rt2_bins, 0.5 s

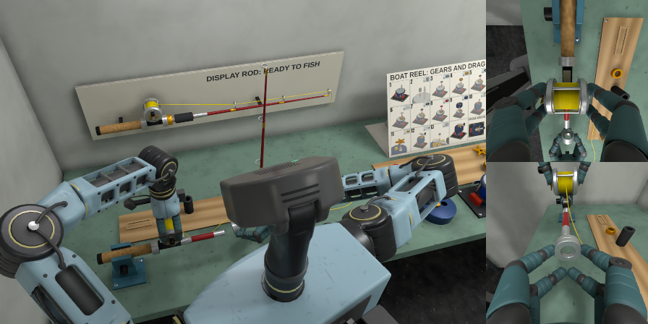R 373 -126 92, 28 88 -39, 95 -31 0, 32, tips 19 -23 131, 19 25 132, -19 8 127, -19 -8 127. L 429 52 177, 0 0 -100, 95 -31 0, 54, tips 19 34 130, 19 -36 131, -19 -35 131, -19 35 131. Base. Camera -177 228 995, 60 -39 -70, -54 -84 0

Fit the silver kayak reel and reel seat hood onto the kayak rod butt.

0 127 135 122 150 120 126 217 128 130 127 128 124 126 128 125 126 128 131 126 127 128 127 128 128 128 166 128 128 128 128 128 128 128 128 128 128 128 128 128 128 128
